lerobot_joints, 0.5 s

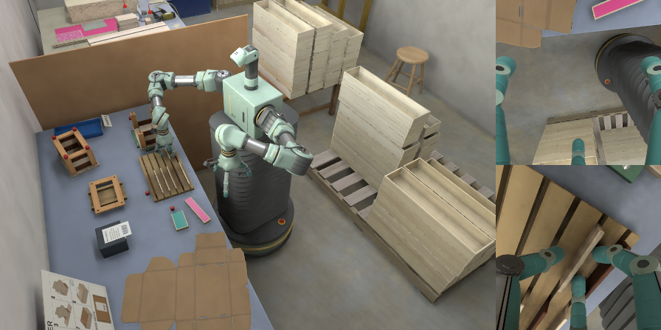R joints 84 48 -97 119 -129 99 51, 424 -219 39, 0 0 -100, -98 18 0, 37, tips 0 -27 146, 23 14 146, -23 13 147. L joints 128 65 -99 111 -117 137 -79, 382 354 319, 0 0 -100, 24 -97 0, 142, tips 0 82 147, 71 -41 147, -71 -41 147. Torso joints 307. Base. Camera 911 1228 1444, -40 -57 -72, -82 58 0
{"right_j1.pos": 83.8, "right_j2.pos": 48.4, "right_j3.pos": -96.5, "right_j4.pos": 118.5, "right_j5.pos": -129.4, "right_j6.pos": 98.6, "right_j7.pos": 51.0, "right_grip.pos": 26, "right_thumb_x.pos": 0.0, "right_thumb_y.pos": -26.7, "right_thumb_z.pos": 146.4, "right_index_x.pos": 22.7, "right_index_y.pos": 13.6, "right_index_z.pos": 146.4, "right_middle_x.pos": -23.1, "right_middle_y.pos": 13.4, "right_middle_z.pos": 146.9, "left_j1.pos": 128.1, "left_j2.pos": 64.7, "left_j3.pos": -98.9, "left_j4.pos": 111.3, "left_j5.pos": -117.1, "left_j6.pos": 137.5, "left_j7.pos": -78.8, "left_grip.pos": 100, "left_thumb_x.pos": 0.0, "left_thumb_y.pos": 82.0, "left_thumb_z.pos": 146.6, "left_index_x.pos": 71.1, "left_index_y.pos": -41.0, "left_index_z.pos": 146.5, "left_middle_x.pos": -71.1, "left_middle_y.pos": -41.0, "left_middle_z.pos": 146.5, "t1.pos": 306.9, "forward.pos": 0.0, "left.pos": 0.0, "turn_left.pos": 0.0}

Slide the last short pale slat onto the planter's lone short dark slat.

{"right_j1.pos": 83.8, "right_j2.pos": 48.4, "right_j3.pos": -96.5, "right_j4.pos": 118.6, "right_j5.pos": -129.4, "right_j6.pos": 98.7, "right_j7.pos": 51.0, "right_grip.pos": 8, "right_thumb_x.pos": 0.0, "right_thumb_y.pos": -8.4, "right_thumb_z.pos": 147.1, "right_index_x.pos": 13.7, "right_index_y.pos": 7.6, "right_index_z.pos": 146.4, "right_middle_x.pos": -13.1, "right_middle_y.pos": 7.4, "right_middle_z.pos": 146.9, "left_j1.pos": 128.1, "left_j2.pos": 64.7, "left_j3.pos": -98.9, "left_j4.pos": 111.3, "left_j5.pos": -117.1, "left_j6.pos": 137.5, "left_j7.pos": -78.8, "left_grip.pos": 100, "left_thumb_x.pos": 0.0, "left_thumb_y.pos": 82.0, "left_thumb_z.pos": 146.6, "left_index_x.pos": 71.1, "left_index_y.pos": -41.0, "left_index_z.pos": 146.5, "left_middle_x.pos": -71.1, "left_middle_y.pos": -41.0, "left_middle_z.pos": 146.5, "t1.pos": 306.9, "forward.pos": 0.1, "left.pos": 0.0, "turn_left.pos": 0.0}
